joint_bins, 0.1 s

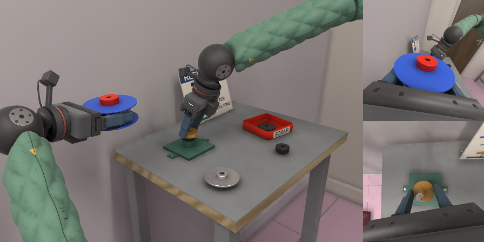R joints -54 144 50 99 -84 55 55, 888 -198 60, 39 2 -92, 6 -100 0, 51. L joints 59 11 -18 75 -79 84 -50, 941 12 169, -6 -99 -14, -100 6 0, 87. Torso joints 459. Camera 417 439 418, 57 -73 -39, -80 -60 -4

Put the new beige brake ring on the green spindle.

127 128 128 128 128 127 128 154 128 128 128 128 128 128 128 188 128
